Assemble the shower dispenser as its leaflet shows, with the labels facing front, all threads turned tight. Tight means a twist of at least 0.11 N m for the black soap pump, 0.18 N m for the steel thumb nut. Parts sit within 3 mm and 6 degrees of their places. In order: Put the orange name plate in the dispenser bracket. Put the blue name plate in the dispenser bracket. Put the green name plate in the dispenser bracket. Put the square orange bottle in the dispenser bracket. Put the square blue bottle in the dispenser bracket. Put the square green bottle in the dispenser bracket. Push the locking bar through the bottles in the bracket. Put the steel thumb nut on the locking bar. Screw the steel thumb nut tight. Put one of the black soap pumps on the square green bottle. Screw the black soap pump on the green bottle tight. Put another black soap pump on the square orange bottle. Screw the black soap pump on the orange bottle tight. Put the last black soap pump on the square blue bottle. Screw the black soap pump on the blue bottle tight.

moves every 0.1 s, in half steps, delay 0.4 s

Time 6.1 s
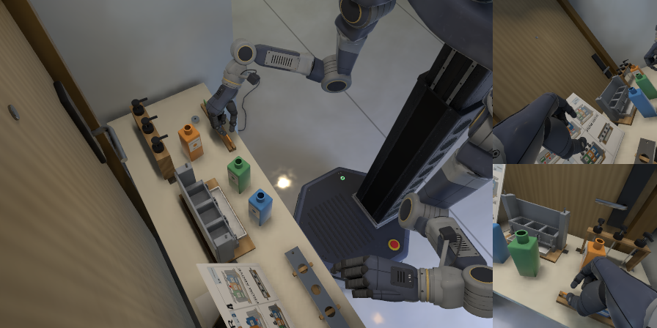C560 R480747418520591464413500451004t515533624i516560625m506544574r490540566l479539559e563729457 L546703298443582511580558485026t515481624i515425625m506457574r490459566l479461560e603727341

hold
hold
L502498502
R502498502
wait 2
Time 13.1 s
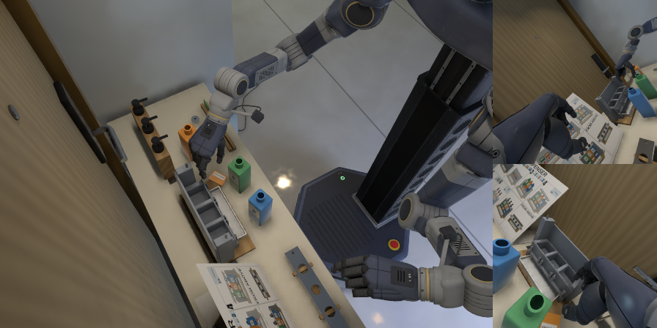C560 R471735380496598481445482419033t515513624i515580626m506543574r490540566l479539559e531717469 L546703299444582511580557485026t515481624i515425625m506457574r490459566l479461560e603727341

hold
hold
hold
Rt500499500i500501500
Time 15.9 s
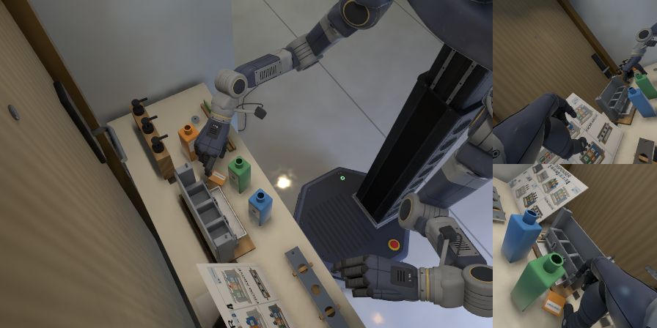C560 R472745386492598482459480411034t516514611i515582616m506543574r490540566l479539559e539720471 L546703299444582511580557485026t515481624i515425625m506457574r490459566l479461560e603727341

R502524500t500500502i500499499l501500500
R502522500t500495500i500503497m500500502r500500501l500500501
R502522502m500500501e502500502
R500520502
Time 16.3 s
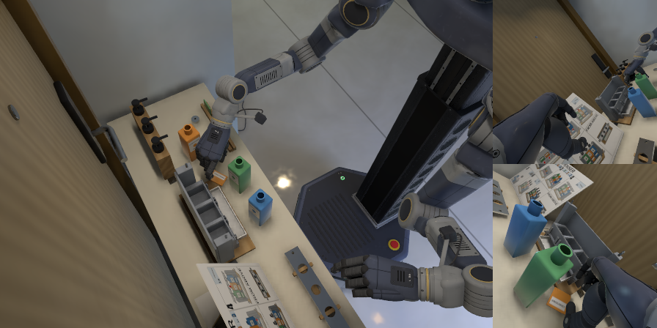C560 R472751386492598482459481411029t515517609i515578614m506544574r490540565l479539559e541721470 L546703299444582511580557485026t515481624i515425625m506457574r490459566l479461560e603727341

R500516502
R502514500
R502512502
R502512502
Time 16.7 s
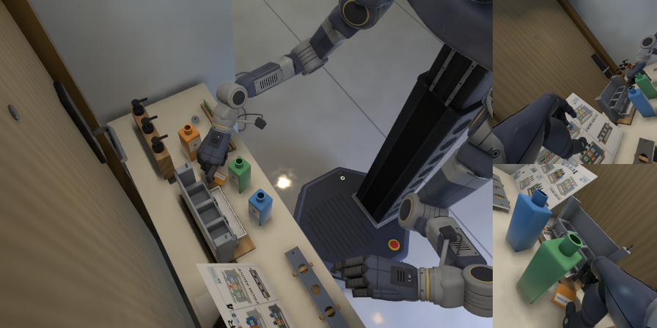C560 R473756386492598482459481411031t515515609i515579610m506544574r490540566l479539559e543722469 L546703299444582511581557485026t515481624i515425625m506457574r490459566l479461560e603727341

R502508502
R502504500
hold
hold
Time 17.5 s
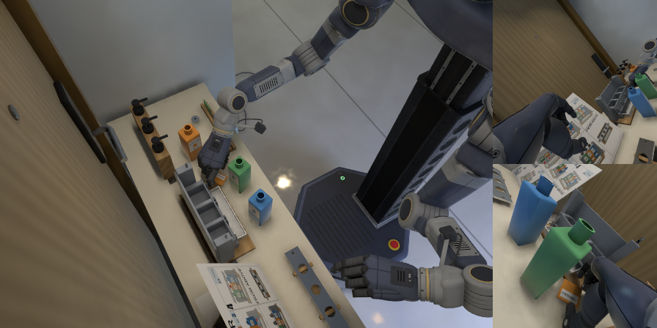C560 R472761386492598482459481411032t515514608i515579609m506544574r490540566l478539559e544723469 L546703299444582511581557485026t515481624i515425625m506457574r490459566l479461560e603727341

R502512500
R502512500
R500508500502500500500
R500506500
R500506502i500501499
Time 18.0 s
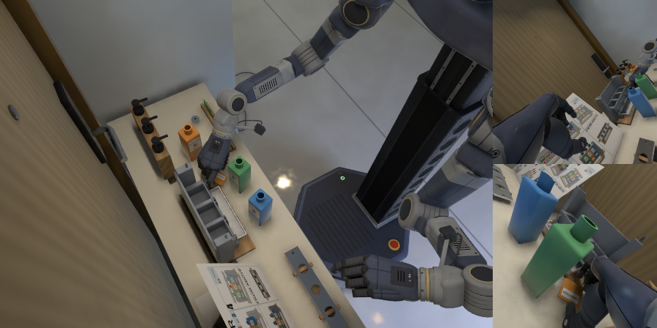C560 R472763386492598484459482410032t515514608i516579609m506544574r490540566l478539559e543723468 L546703299444582511580557485026t515481624i515425625m506457574r490459566l479461560e603727341

R500508502
R500508500
R502506500
R502506500
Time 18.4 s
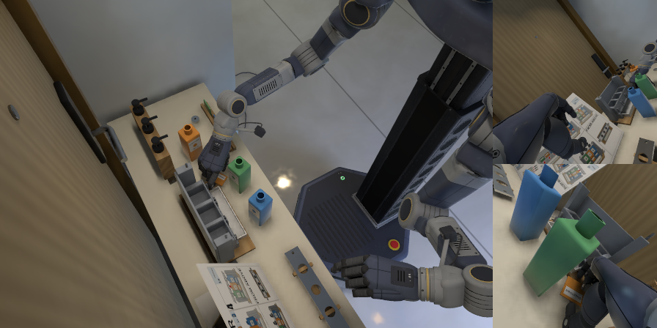C560 R472765386492599485460483410032t515514608i516579609m506544574r490540566l478539559e543723468 L546703299444582511580557485026t515481624i515425625m506457574r490459566l479461560e603727341

hold
hold
Ri500501501
Rt501500501
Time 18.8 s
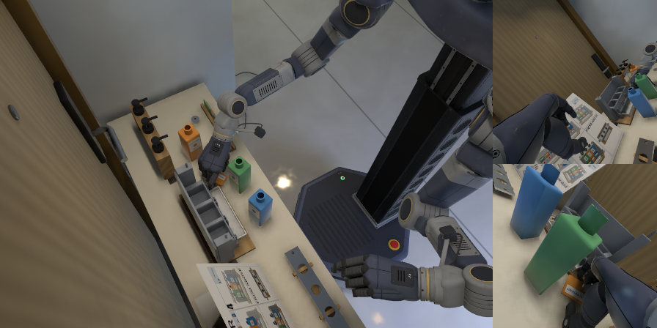C560 R472766386492599485460483410032t515514608i516579608m506544574r490540566l478539559e544723468 L546703299444582511580557485026t515481624i515425625m506457574r490459566l479461560e603727341

hold
Ri499501501
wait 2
Rt502508498i501492499
Rt500503500i500499500
Rt500503500i501497499m500500498r500500498l501500498
Rt500504498i501495498m500500497r500500497
Rm500500497r500500497l501500497
Rm500500497r500500497
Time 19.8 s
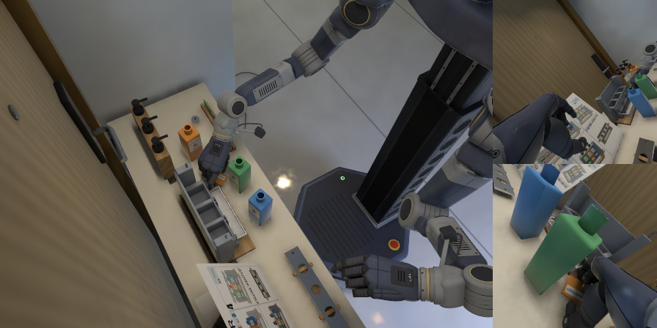C560 R472766386492599485460483410027t516518608i516576608m506544574r490540566l478539559e544723468 L546703299444582511580557485026t515481624i515425625m506457574r490459566l479461560e603727341

R502502502t500502499i500497500m500500497r500500497l500500498
R502504502m500500497r500500497l500500498
Rt500502500m500500497r500500497l500500498
Rt500504500i500496501m500500497l500501498
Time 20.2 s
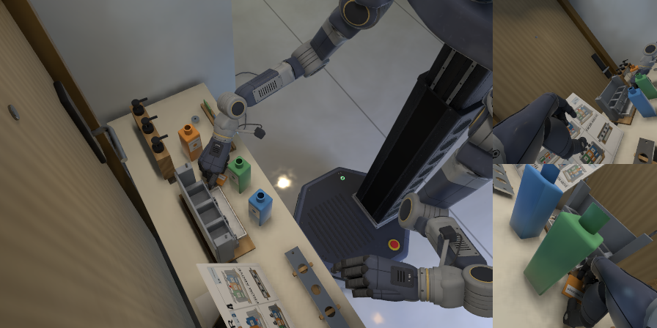C560 R472766386492599485459483410022t516522606i517573606m506544571r490540563l479539557e544723468 L546703298444582511581557485026t515481624i515425625m506457574r490459566l479461560e603727341

Rm500500497r500501497l500501498
R502506502m500500497l500501498
Rt501504499i501495500l500501498
Rm500501498r499501499
Rl500501499
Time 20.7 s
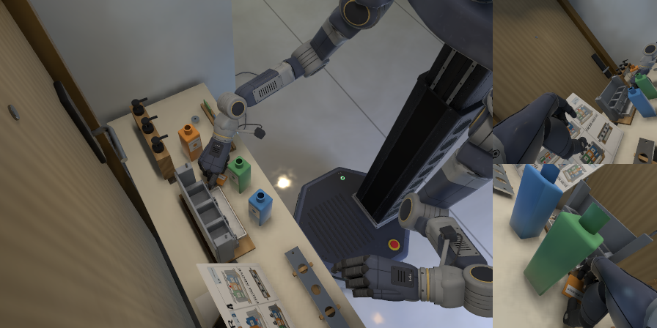C560 R472766386492599485459483410021t516522606i517573606m506544567r490540559l479540554e544723468 L546703299444582511580557485026t515481624i515425625m506457574r490459566l479461560e603727341

hold
Rr500502499
R502492502500500500500
R502480502
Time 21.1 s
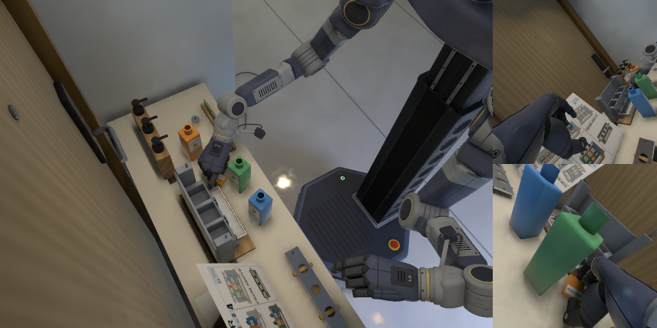C560 R472766386492599485459483410022t517522606i517572606m506545563r490542556l478542551e543723468 L546703299444582511580557485026t515481624i515425625m506457574r490459566l479461560e603727341

R500460502
R500444502502500500500
R500426500
R501412496
R503404493e454474513
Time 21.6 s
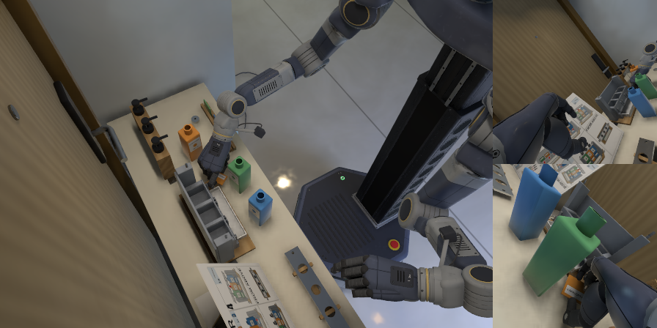C560 R472764386492599485459483410022t517522607i517572607m506545563r490543556l478542551e544723468 L546703299444582511581557485026t515481624i515425625m506457574r490459566l479461560e603727341

R506398491e448470514
R518400490e455472509
R535406489e466478503
R559432490e490494500
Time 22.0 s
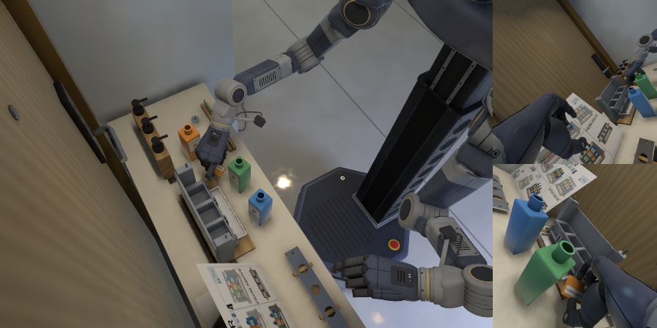C560 R472749386492599485459484410022t517522607i517572607m506545563r490543556l478542551e539720470 L546703299444582511580557485026t515481624i515425625m506457574r490459566l479461560e603727341

R582470494e526518499
R593508498501506496500e560536492
R589532499503514493500e586546479
R577546499504522491500e600546468
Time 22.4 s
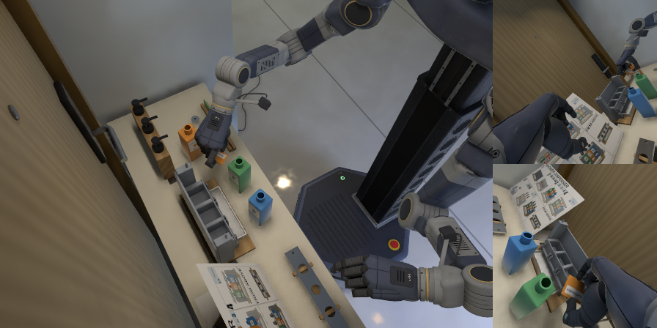C560 R476728383492599485459484410022t517522607i517572607m506545563r490543556l478542551e530715472 L546703299444582511581557485026t515481624i515425625m506457574r490459566l479461560e603727341

R565550499504528489500e608540458
R553548500504528487500e597528463
R540544498502526489500e553508498
R535544499502522491500e506490540
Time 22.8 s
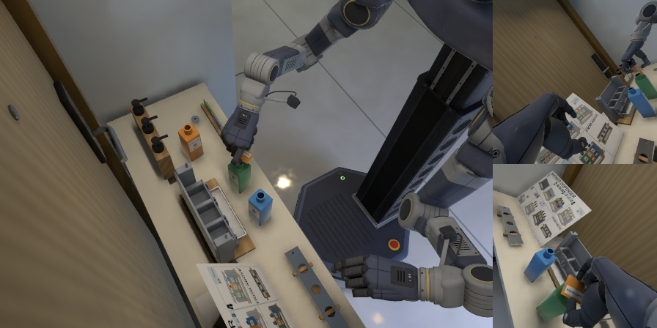C560 R492726382493599486456485412022t517522607i517572607m506545563r490543556l478542551e542721469 L546703299444582511580557485026t515481624i515425625m506457574r490459566l479461560e603727341

R535550501502522489500e480482555
R535556501502526487500e469480551
R530560498502528487500e471482538
R522558496500526488500e478488521
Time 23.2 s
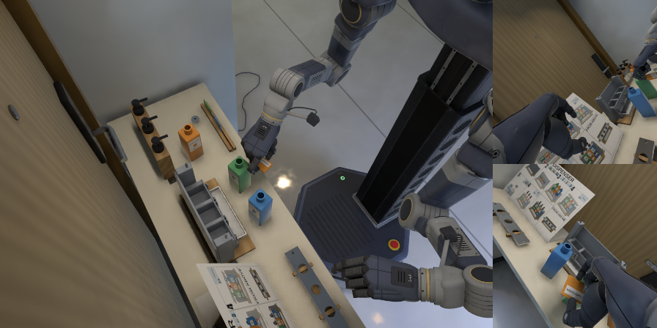C560 R506738382500599488436491424022t517522607i517572607m506545563r490543556l478542551e560727464 L546703298444582511580557485026t515481624i515425625m506457574r490459566l479461560e603727341

R513554493498522490500e484492509
R505548495498518492500e484496503
R499542494499514494500e487498498
R493534493499508496500
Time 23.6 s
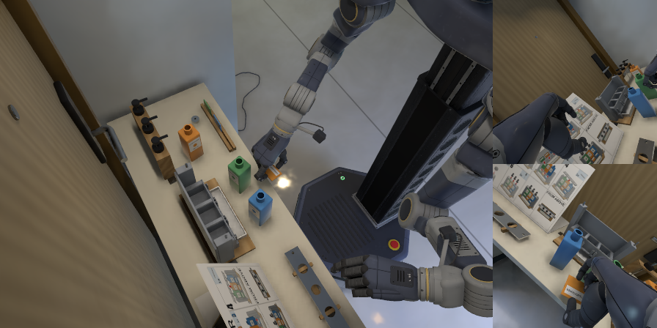C560 R513750381506599489422498437022t517522607i517572607m506545563r490543556l478542551e555723474 L546703299444582511581557485026t515481624i515425625m506457574r490459566l479461560e603727341

R493524495500504498500
hold
hold
hold
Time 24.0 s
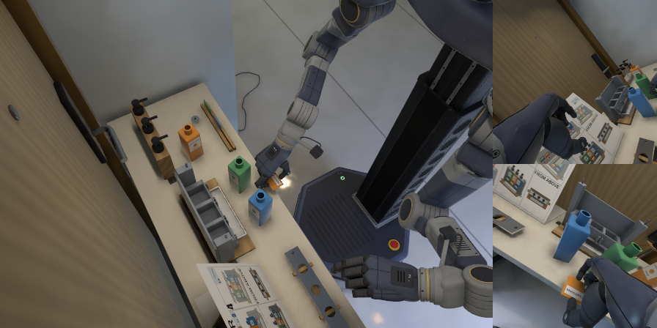C560 R514761380510599487414502449022t517522607i517572607m506545563r490543556l478542551e552722476 L546703298444582511580557485026t515481624i515425625m506457574r490459566l479461560e603727341

R500500502
R500502502
R500506500498500498500
R500510500495500497500
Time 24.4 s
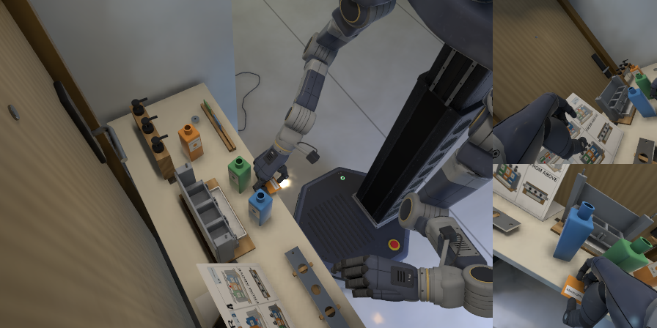C560 R513764379511599487413503450022t517522607i517572607m506545563r490543556l478542551e552722475 L546703299444582511580557485026t515481624i515425625m506457574r490459566l479461560e603727341

R500510502495498497500
R500510502
R500510502500500498500
R502510502
R502510500
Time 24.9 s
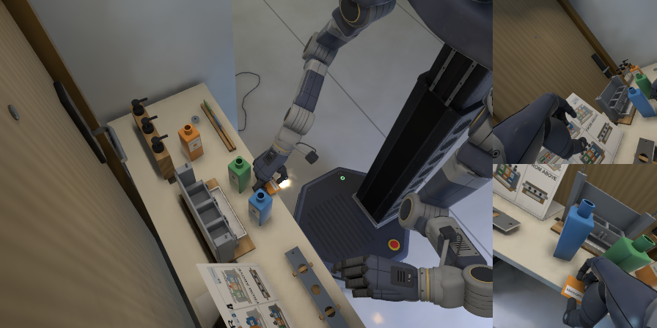C560 R513765379512598486413503450022t517522607i517572607m506545563r490543556l478542551e552722475 L546703299444582511580557485026t515481624i515425625m506457574r490459566l479461560e603727341

hold
R502498502
hold
hold
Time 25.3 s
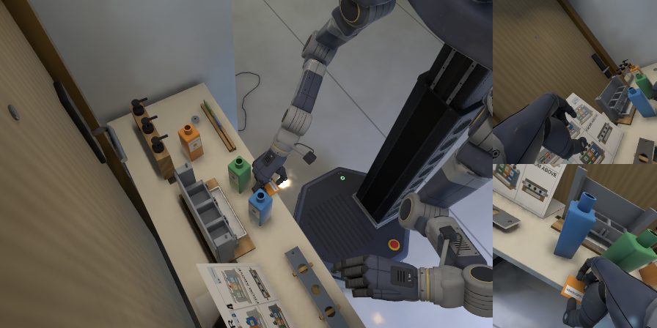C560 R513768379514598484414504450022t517522607i517571607m506545563r490543556l478542551e552722476 L546703299444582511580557485026t515481624i515425625m506457574r490459566l479461560e603727341

hold
hold
hold
Rt500503499i500498499
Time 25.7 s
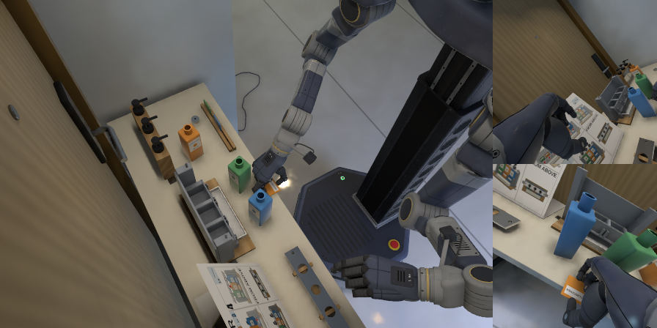C560 R513768379514598484414504450022t517521607i517571607m506545563r490543556l478542551e551722476 L546703299444582511581557485026t515481624i515425625m506457574r490459566l479461560e603727341

Rt500501500i500499500
Rt500499500i500501500
Rt500497500i500503500
Rt499496500i500504500
Rt499495500i499506500m500500502r500499501l500499501
Ri499506501m500499506r500499502
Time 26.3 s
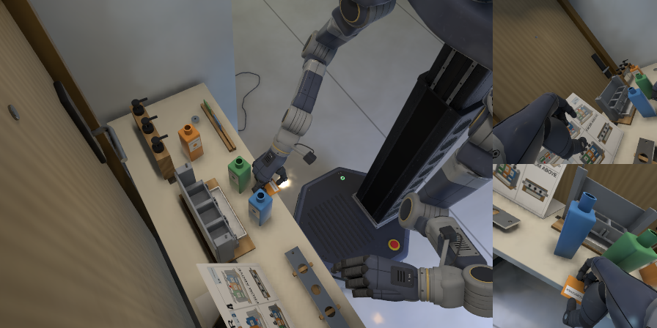C560 R513768379514598484414504450022t517521607i517571607m506545563r490543556l478542551e551722476 L546703299444582511580557485026t515481624i515425625m506457574r490459566l479461560e603727341

Ri499505501r500498506l501498505
Ri499504502m500500506r500499504l501499503
Rm500500506r500499506l501499506
Ri498503502r500499505
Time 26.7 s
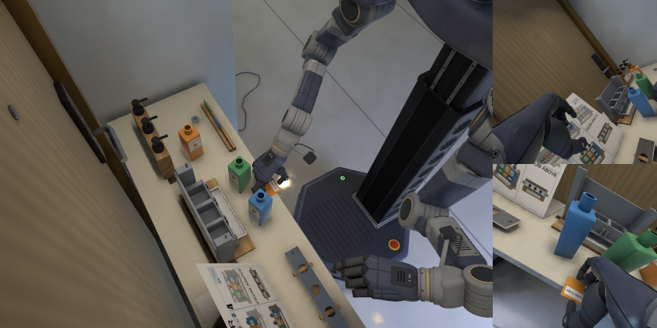C560 R513768379514598484414504450028t516517607i517575606m506545563r490543556l478542551e551722476 L546703299444582511580557485026t515481624i515425625m506457574r490459566l479461560e603727341

Rl500499504
Rm500500501
Rr500500501
hold
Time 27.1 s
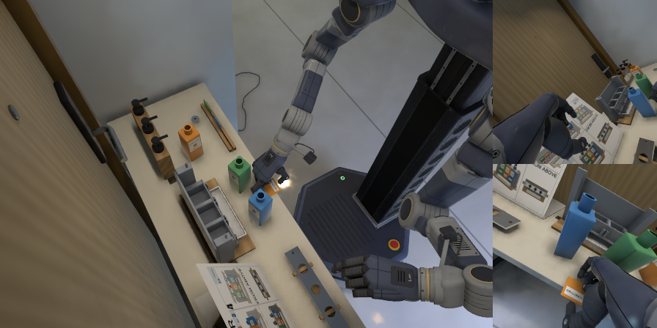C560 R513767379513598484414504450031t516515607i516578607m506544571r490541562l479540556e552722476 L546703299444582511580557485026t515481624i515425625m506457574r490459566l479461560e603727341

R500498502
R503486504
R507472505
R514460507i500499499
R521456512i500498499
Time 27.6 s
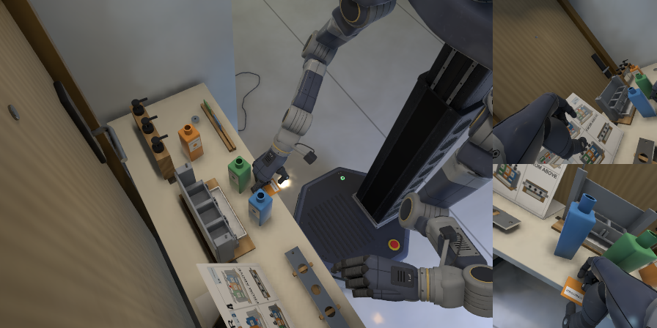C560 R513767379513598484414504450031t516515607i516579608m506544574r490540566l478539560e551722476 L546703299444582511580557485026t515481624i515425625m506457574r490459566l479461560e603727341

R527462515
R527470515i500498500e484486522
R523476514e478484521
R518482511e482488514
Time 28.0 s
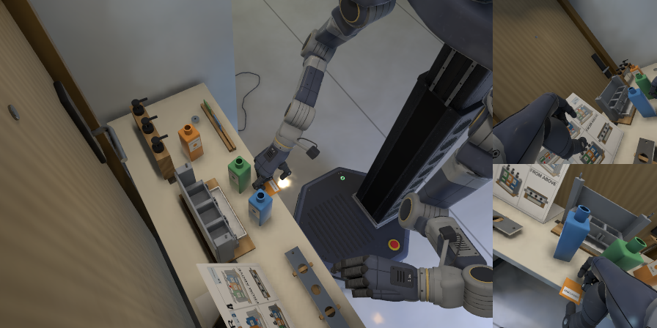C560 R515761380514598484414504450032t516515607i515580608m506544574r490540566l478539560e551721477 L546703298444582511580557485026t515481624i515425625m506457574r490459566l479461560e603727341

hold
R505498503
hold
hold
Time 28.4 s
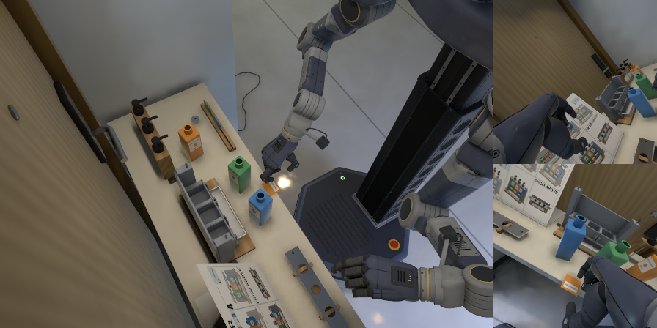C560 R520755383513598484414504450031t516515607i516578608m506544574r490540566l478539560e548718481 L546703299444582511580557485026t515481624i515425625m506457574r490459566l479461560e603727341

Ri500501501
Rt501497506i499505508
Rt502489514i499515515
Rt499481515i499522513
Rt496478509i501517507
Rt501485503i501507502
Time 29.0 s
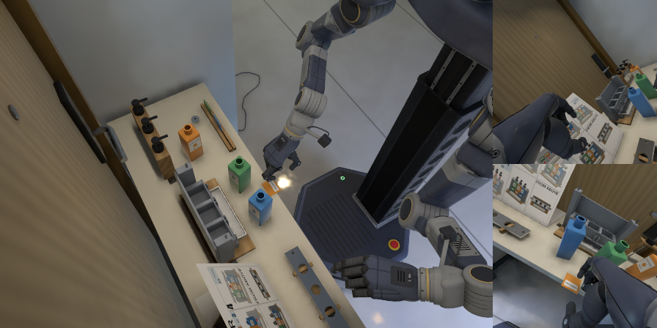C560 R521754383514598485414504450031t516515607i516579609m506544574r490540566l478539560e547717482 L546703299444582511580557485026t515481624i515425625m506457574r490459566l479461560e603727341

Rt501493500i501504500
Rt500497499
hold
R500500502500496500500t499507501i500493501
